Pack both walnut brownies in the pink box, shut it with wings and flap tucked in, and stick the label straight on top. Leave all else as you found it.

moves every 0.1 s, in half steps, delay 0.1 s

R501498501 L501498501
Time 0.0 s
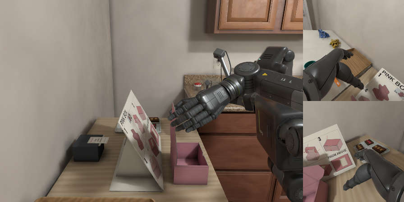C518 R538602520450557435419496559096t515488623i521606624m504606625r487607622l472604602e613600605 L521556399424561524537510592096t515512623i521394624m504394625r487393622l472396602e615544351

R503494500 L503494500
R503484500e501496496 L504484501e508482503
R504472499e504488493 L506470500e514464503
R503460500500500503500e510476493 L506458500500500503500e517446506
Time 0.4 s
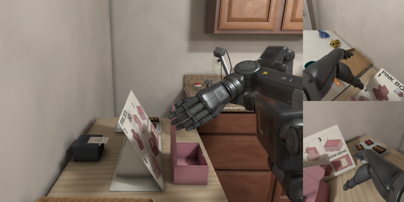C518 R538599520450557435419496558096t515488623i521606624m504606625r487607622l472604602e613599604 L521553399424561524538510592096t515512623i521394624m504394625r487393622l472396602e616541351

R504452501e510468493 L507452499e517440506
R503444500e508462491 L506444500e517434508
R501440501e506456491 L503440500e514432511
R500444500e506456491 L500446500e513436510
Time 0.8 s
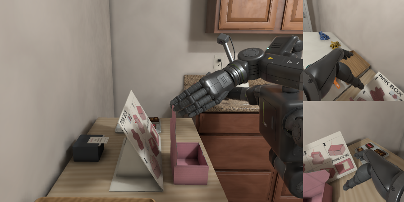C518 R539590520450557435419495558096t515488623i521606624m504606625r487607622l472604602e615594603 L522544399424560524537510592096t515512623i521394624m504394625r487393622l472396602e619532352

R500452500e507460493 L499452501e510440507
R500456500e508460494 L500454500e509442506
R500456500e510458496 L500456500e509444506
R500456500e508458494 L500456500e506444506
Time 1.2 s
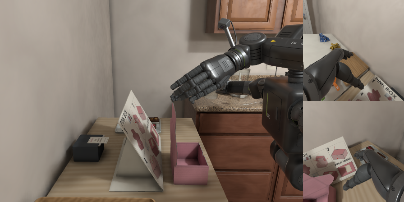C518 R539580520450557435419496558096t515488623i521606624m504606625r487607622l472604602e616585602 L522534399424560524537510592096t515512623i521394624m504394625r487393622l472396602e621520354

R500454500e508458494 L499454501e506444506
R499456501e508458494 L499454501e506444506
R499456501e507458496 L499456501e504446504
R499456501e506458494 L500454500e504446504
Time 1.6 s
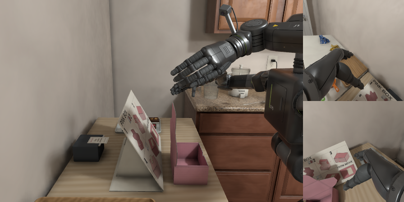C518 R539571520450557435419495558096t515488623i521606624m504606625r487607622l472604602e618577601 L522526399424560524537510592096t515512623i521394624m504394625r487393622l472396602e622509355

R500452500e504456496 L500454500e504446504
R501454501e504458496 L499454501e503446506
R501458501e504460496 L499458501e501450504
R499458501e504460496 L499456501e500452503
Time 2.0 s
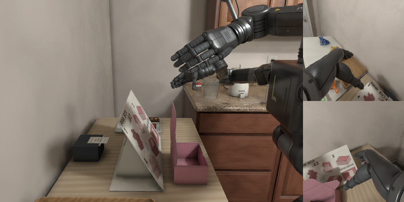C518 R539563520450557435419495558096t515488623i521606624m504606625r487607622l472604602e619569600 L521517399424560524537510592096t515512623i521394624m504394625r487393622l472396602e623498356

R499454501499500499500e501458496 L497454500e500450503
R499456501e501460496 L497454500499500499500e500450503
R500458500e501462496 L500458500e500452503
R500460500e501464496 L500462500e500454500
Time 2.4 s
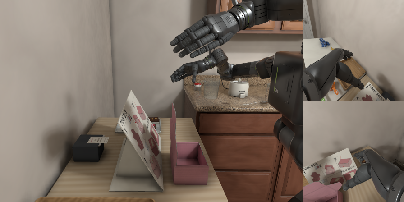C518 R539554520450557435419496559096t515488623i521606624m504606625r487607622l472604602e620561599 L521508399424560524537511592096t515512623i521394624m504394625r487393622l472396602e623488357

R500468500e504468496 L500468500e499458499
R500482500 L500480500e499472499
R500492500
L501498501501500499500
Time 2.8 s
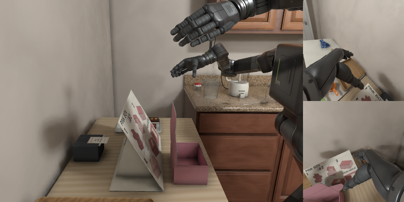C518 R538549520450557434419496558096t515488623i521606624m504606625r487607622l472604602e621554598 L521503399424561524537511592096t515512623i521394624m504394625r487393622l472396602e623480356

hold
hold
hold
hold
B504496503
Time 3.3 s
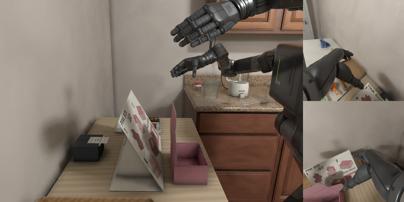C518 R538549520450557434419496558096t515488623i521606624m504606625r487607622l472604602e620554598 L521503399424561524538510592096t515512623i521394624m504394625r487393622l472396602e623480357

B513486510
B523474519
B531465526
B535460529
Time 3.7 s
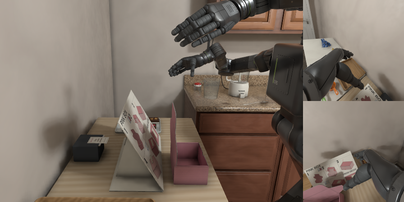C518 R532548522453557433417496555096t515488623i521606624m504606625r487607622l472604602e608554608 L520503400423560522534509594096t515512623i521394624m504394625r487393622l472396602e621479367

B535461528
B530467524
L506500486 B520478516
R511492483503500500500 B509490508
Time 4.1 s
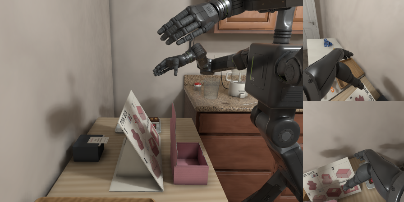C518 R515550533458556429413497549096t515488623i521606624m504606625r487607622l472604602e590554618 L511503411422561515527511596096t515512623i521394624m504394625r487393622l472396602e619480378

hold
hold
hold
hold
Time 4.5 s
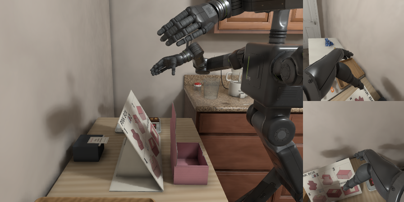C518 R515548530459557429412496548096t515488623i521606624m504606625r487607622l472604602e585554619 L513503408422560515526510596096t515512623i521394624m504394625r487393622l472396602e619481379

hold
hold
hold
hold
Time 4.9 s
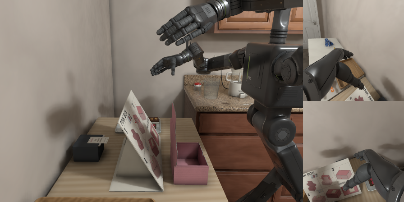C518 R514549532459557429412497548096t515488623i521606624m504606625r487607622l472604602e586554620 L511503410422561515526510596096t515512623i521394624m504394625r487393622l472396602e618480380

hold
hold
hold
R500500500
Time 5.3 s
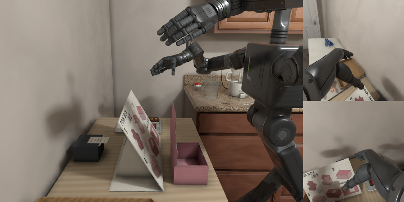C518 R514549531459557429412496548096t515488623i521606624m504606625r487607622l472604602e586554620 L512503409422561515526510596096t515512623i521394624m504394625r487393622l472396602e618480380

R503500497497498497500
R506502491494494494500
R508504486490492493500
R511506477487490490500
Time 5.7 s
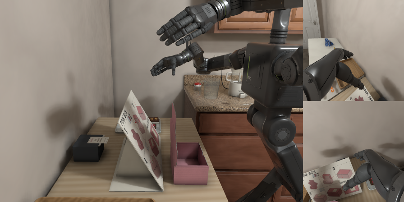C518 R515549530461557428412499547096t515488623i521606624m504606625r487607622l472604602e586554620 L512503409422561515526510596096t515512623i521394624m504394625r487393622l472396602e618480380

R514506472484486487500
R518506467480484486500
R522504463474482483500
R527500459470480479500
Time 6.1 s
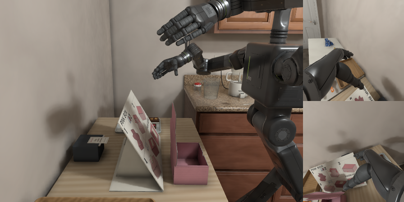C518 R517550525472551419408510538096t515488623i521606624m504606625r487607622l472604602e586556619 L512503409422561515526510596096t515512623i521394624m504394625r487393622l472396602e618480380

R530492459466480478500e501504499
R531486457462478476500e503504500
R534480457456478473500e504508499
R532468459452478472500e503512497
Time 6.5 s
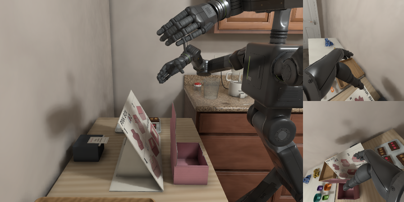C518 R524549516491534407407531521096t515488623i521606624m504606625r487607622l472604602e586558619 L512503409422561515526510596096t515512623i521394624m504394625r487393622l472396602e618480380

R530458465448480468500e504514499
R524448473443482466500e504516496
R518438482438486463500e507518496
R507432493433490462500e507518496
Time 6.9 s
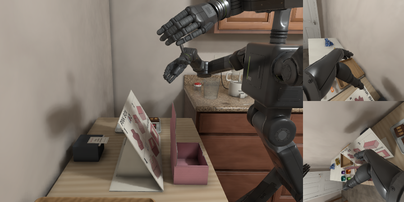C518 R530540508508500400415553493096t515488623i521606624m504606625r487607622l472604602e587560618 L512503409422561515526510596096t515512623i521394624m504394625r487393622l472396602e618480380

R494426506429492461500e506520494
R480424523428496459500e507518496
R465424538425502454500e507518496
R449432554423506449500e507518496
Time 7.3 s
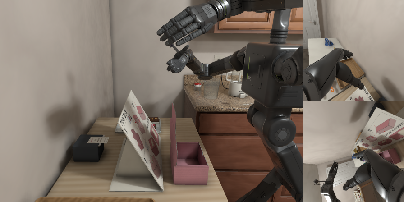C518 R529524509507452412433563461096t515488623i521606624m504606625r487607622l472604602e588564617 L512503409422561515526510596096t515512623i521394624m504394625r487393622l472396602e618480380

R434446570422510448500e508522494
R420462584422516445500e508520494
R411484595423520441500
R404510605425522437500
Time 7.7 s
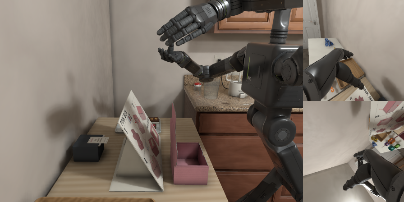C518 R516512523478417448450555433096t515488623i521606624m504606625r487607622l472604602e589567616 L512503409422561515526510596096t515512623i521394624m504394625r487393622l472396602e618480380

R403538609428524434500e511522494
R406566609433526431500e510522493
R413594605436528425500e511522491
R425618598439528422500e511520494
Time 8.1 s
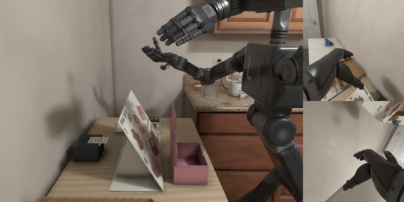C518 R495518546436423496459538417096t515488623i521606624m504606625r487607622l472604602e591571615 L512503409422561515526510596096t515512623i521394624m504394625r487393622l472396602e618480380

R442638586442526422500e511518494
R461652574447524422500e511520494
R483658559452522421500e511516494
R500664548456520420500e511516494
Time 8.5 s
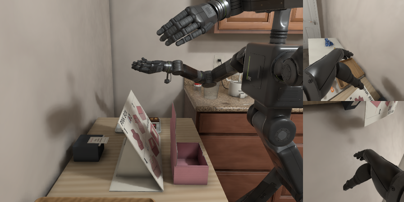C518 R482546565410471533460525412096t515488623i521606624m504606625r487607622l472604602e594575614 L512503409422561515526510596096t515512623i521394624m504394625r487393622l472396602e618480380

R514650542464518422500e507514493
R520634542474514427500e504512493
R526614542481510434500e500506494
R531600537483504438500e499504496
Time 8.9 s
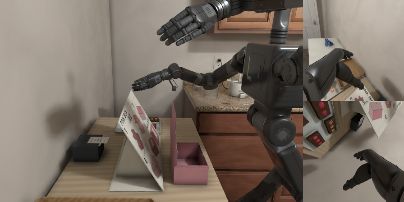C518 R483579575415528544461524411096t515488623i521606624m504606625r487607622l472604602e596578613 L512503409422561515526510596096t515512623i521394624m504394625r487393622l472396602e618480380

R538584527484498442500e499504496
R542570517483492446500e497506494
R545558505480488452500e497504494
R547546498479486456500e499504496
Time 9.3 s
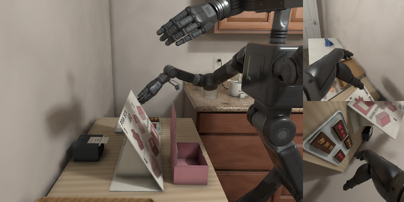C518 R492600581436567537475527407096t515488623i521606624m504606625r487607622l472604602e596579612 L512503409422561515526510596096t515512623i521394624m504394625r487393622l472396602e618480380

R545534494480484463500e499504496
R545526491479482468500e499504496
R541518490479482473500e499504496
R537510489480484477500
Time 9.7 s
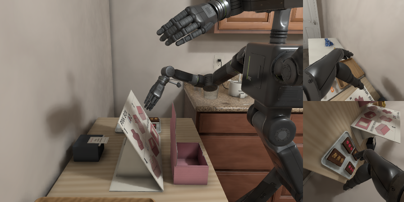C518 R500607579449583522489519402096t515488623i521606624m504606625r487607622l472604602e596580611 L512503409422561515526510596096t515512623i521394624m504394625r487393622l472396602e618480380

R531506489482486482500
R527502490484486485500
R523500491486488489500
R517496494489490492500
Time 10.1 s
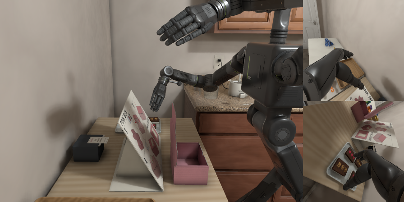C518 R508609576460592504503506400096t515488623i521606624m504606625r487607622l472604602e596580611 L512503409422561515526510596096t515512623i521394624m504394625r487393622l472396602e618480380

R514496494490494493500
R508496497494496494500
hold
hold
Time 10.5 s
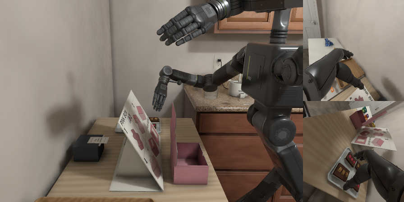C518 R510609575464593497507500400096t515488623i521606624m504606625r487607622l472604602e595580611 L512503409422561515526510596096t515512623i521394624m504394625r487393622l472396602e618480380

hold
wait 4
R500500500t500504501i500496501m500496500r500496500l500497502
R497504500t500510501i500490501m500490500r500490500l500493504
R494512500t500511501i500488501m500488500r500488500l500491504
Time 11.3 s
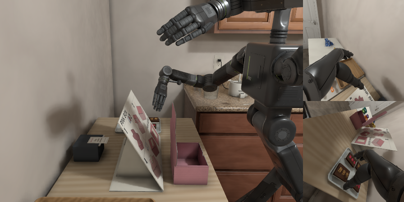C518 R510609575465594497507500400096t515491624i521602625m504604625r488604622l472603603e595580611 L512503409422561515526510596096t515512623i521394624m504394625r487393622l472396602e618480380

R493518501t500513500i500488500m500488500r500488500l501491504
R493522501t500502500i500499500m500499500r500494500l501495502
R492522500t500507500i500497500m500498500r500495500l500495502
R492522500501500501500t500504500i500497500m500495500r500497500
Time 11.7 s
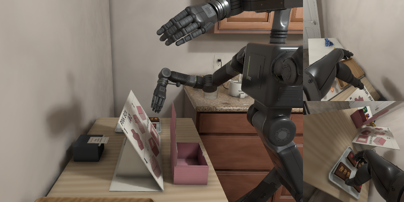C518 R508614575465594497507500400075t515502624i521592626m504593625r488590622l473592608e594581609 L512503409422561515526510596096t515512623i521394624m504394625r487393622l472396602e618480380

R492522500i500499500m500498500
R492522500i500499500m500499500
R492522500t500501500m500499500
R492520500t500506500i500497500m500497500
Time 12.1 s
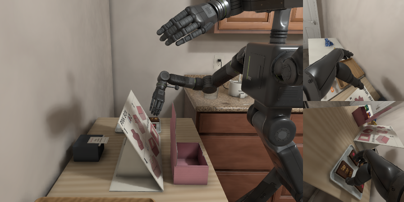C518 R507618575464593498507500400068t515507624i521589626m504590625r488588622l472590609e594582608 L512503409422561515526510596096t515512623i521394624m504394625r487393622l472396602e618480380

R492522500t500501500i500501500m500499500
R492524500t500498500i500499500m500499500
R489528500
R487532499
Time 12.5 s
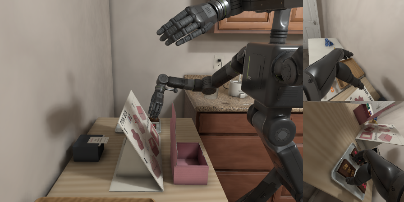C518 R504623575464593498507500400066t515507624i521588626m504588625r488588622l472590609e592584605 L512503409422561515526510596096t515512623i521394624m504394625r487393622l472396602e618480380

R487532499
R492528500
R493518501
R497508500
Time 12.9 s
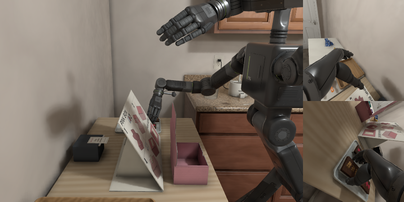C518 R502629575464593498507500400066t515506624i521587626m504588625r488588622l472590609e590585603 L511503409422561515526510596096t515512623i521394624m504394625r487393622l472396602e618480380

hold
hold
Rt500505500i500496500m500495500r500495500l500494500
hold
Ri500496500m500495500r500495500l500495500
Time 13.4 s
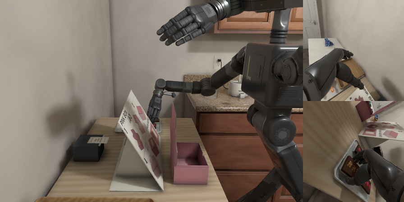C518 R502630575464593498507500400061t515509624i521585626m504585625r488585622l472585609e590585603 L512503409422561515526510596096t515512623i521394624m504394625r487393622l472396602e618480380

Rt500504500i500496500m500495500r500495500l500497500
Rt500504500i500495500m500499500
Rt500502500i500499500r500496500l500497500
Rt500507500i500498500m500499500
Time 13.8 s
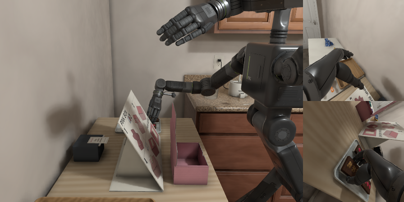C518 R502630575464593498507500400056t515511625i521582626m504582626r488580622l472581609e590585603 L512503409422561515526510596096t515512623i521394624m504394625r487393622l472396602e618480380

Rt500511499i500496499m500497499
hold
Rt501512498i500493499m500495499r500497500l500498500
Rt500511499i500492500m500494500
Rr500496500l500498500
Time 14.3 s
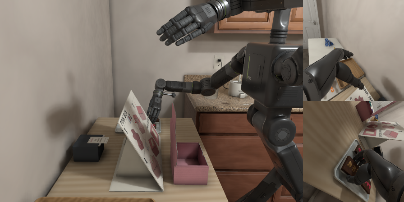C518 R502630575464593498507500400051t516515624i521580625m504581625r488577622l472578609e590585603 L511503409422561515526510596096t515512623i521394624m504394625r487393622l472396602e618480380

hold
Rt500509499i500495499r500499500
R500492500t500508499m500497499
R501482499t500507499
R503466494499500501500t500506499i500497500m500498499
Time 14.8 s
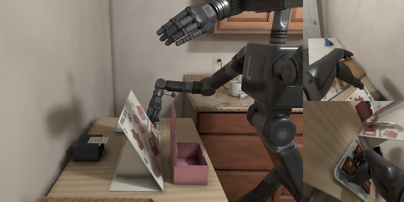C518 R502629575464593498507500400048t515516624i521579625m504579625r488575622l472577609e590585603 L511503409422561515526510596096t515512623i521394624m504394625r487393622l472396602e618480380

R508454486
R517448469497500500500t500505500
R527448450496500499500t500504500m500498500
R538456431493502499500t500506500i500495500m500496500r500498500l500498500
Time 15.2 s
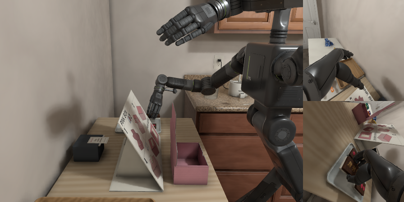C518 R504620571464593497507499400048t516516624i521579625m504579625r488575622l472577609e591584604 L511503409422561515526510596096t515512623i521394624m504394625r487393622l472396602e618480380

R546464416492502500500
R553474406492502500500
R556480401492500500500
R558484399490500499500
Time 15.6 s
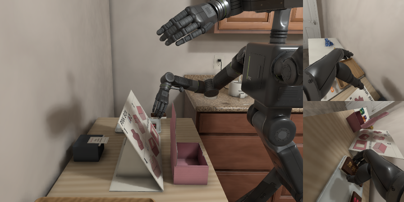C518 R513614554464593493506494400047t515515625i521578625m504578626r488573622l472575609e595587604 L512503409422561515526510596096t515512623i521394624m504394625r487393622l472396602e618480380

R558484399489502500500
R556484401489502500500e518534470
R558484399492502500500
R558484399492502500500
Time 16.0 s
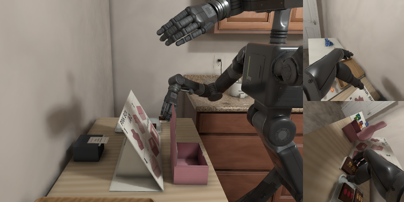C518 R524611534464592487505488401047t515516625i521578625m504578626r488573622l472575609e600593600 L512503409422561515526510596096t515512623i521394624m504394625r487393622l472396602e618480380

R556484401490502499500
R552484399490500499500
R548484398489500500500
R542486395489502500500r500499500l500499500e500532432
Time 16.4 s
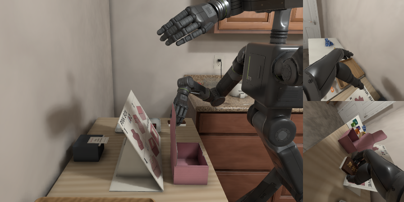C518 R535608513464592482504482402047t515516625i521578625m504578625r488573622l472575609e601599593 L512503409422561515526510596096t515512623i521394624m504394625r487393622l472396602e618480380

R535488394489502500500e497532424
R528488390489502500500i500497499e493528417
R522488390489502500500e491522415
R514488390489502500500e478510425
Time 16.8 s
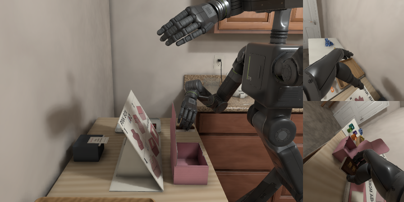C518 R542606488464590475502474403047t516515625i521578625m504578625r488573622l472575609e600606574 L512503409422561515526510596096t515512623i521394624m504394625r487393622l472396602e618480380

R505490390489502500500e459494448
R497494390490502501500e439478459
R490496391492502500500e442476451
R485498390492500500500e457484429
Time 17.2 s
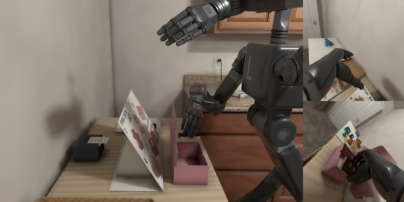C518 R541605466464588470500468405047t516515625i521578625m504578625r488573622l472575609e590603564 L512503409422561515526510596096t515512623i521394624m504394625r487393622l472396602e618480380

R484498391492500500500
R485498404492502500500
R487498419e481486436
R490498442494502500500e479482462
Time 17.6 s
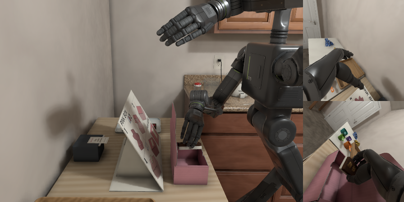C518 R539605446464587467499464407047t516515625i521578625m504578625r488573622l472575609e586601548 L512503409422561515526510596096t515512623i521394624m504394625r487393622l472396602e618480380

R493498465496500501500e480484480
R496498484e489492492
hold
hold
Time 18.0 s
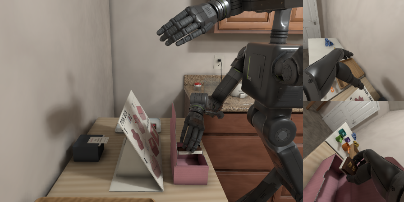C518 R537605440463586465500463407047t516515625i521578625m504578625r488573622l472575609e583599546 L512503409422561515526510596096t515512623i521394624m504394625r487393622l472396602e618480380

hold
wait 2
R500500506
hold
hold
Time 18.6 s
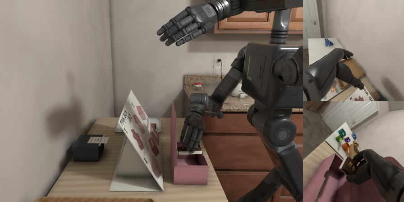C518 R537605441463586465500463407047t516515625i521578625m504578625r488573622l472575609e583599546 L512503409422561515526510596096t515512623i521394624m504394625r487393622l472396602e618480380

hold
R501506501e497498503
R501518501e493496510
R500536503e492496517
R500548503e500500514
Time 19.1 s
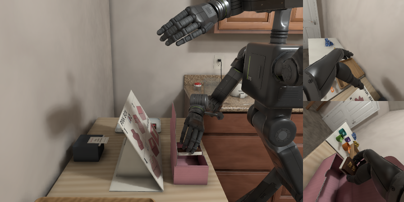C518 R537607441463586465500463407047t516515625i521578625m504578625r488573622l472575609e583599547 L512503409422561515526510596096t515512623i521394624m504394625r487393622l472396602e618480380

R500556503e509506508
R501560501500500500500
R501558501503500500500
R501552501506500500500
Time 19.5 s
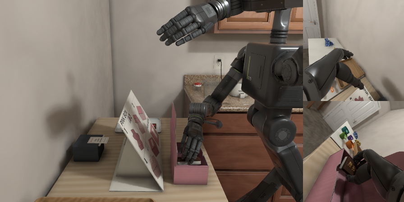C518 R537619441464587466500463407047t516515625i521578625m504578625r488573622l472575609e584600550 L512503409422561515526510596096t515512623i521394624m504394625r487393622l472396602e618480380

R500540503510500501500
R501532504514500500500
R501520504514500500500
R500510503511500500500e486490492
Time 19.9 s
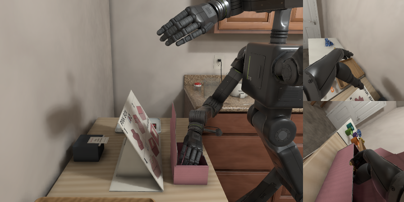C518 R537628441464589472500470405047t516515625i521578625m504578625r488573622l472575609e584600548 L512503409422561515526510596096t515512623i521394624m504394625r487393622l472396602e618480380

Re486490497
R500500503503500500500t499505499i500498500m500498499
Rt500502500i500499500m500499500
Rt500499500i500501500m500501500r500501500l500501500
